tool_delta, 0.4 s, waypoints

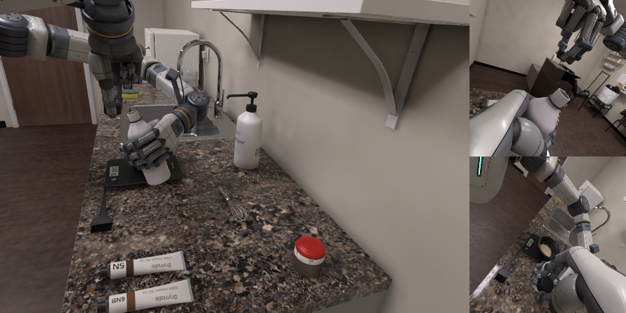R -201 157 488, 0 100 0, -30 0 95, 20, tips 15 30 124, 23 65 125, 6 65 126, -10 43 56, -22 42 51. L -219 279 575, -85 41 -33, -33 9 94, 3, tips 17 -40 118, 22 -57 120, 4 -60 120, -12 -65 122, -27 -72 109. Camera 1378, 3 44 90, 100 -7 0

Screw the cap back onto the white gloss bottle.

R500493507500500500485t501510497i499493498m500494498r500500500l500499500 L524433534469528498497t506460473i498524489m500500500r500500500l500505500
